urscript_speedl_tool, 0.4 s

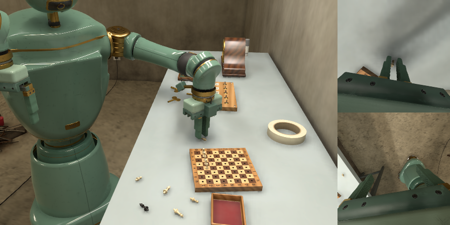R -373 316 601, 0 100 0, -97 0 22, 110. L 98 463 757, 1 100 1, 83 -1 55, 15. Camera 1283, 0 46 89, 100 1 0

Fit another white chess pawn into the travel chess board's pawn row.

speedl(in_tool([0.000, 0.000, 0.000, 0.00, 0.00, 0.00]), a=5) # right
rq_move(0) # right
speedl(in_tool([0.000, 0.000, 0.017, 0.01, 0.01, -0.02]), a=5) # left
rq_move(220) # left
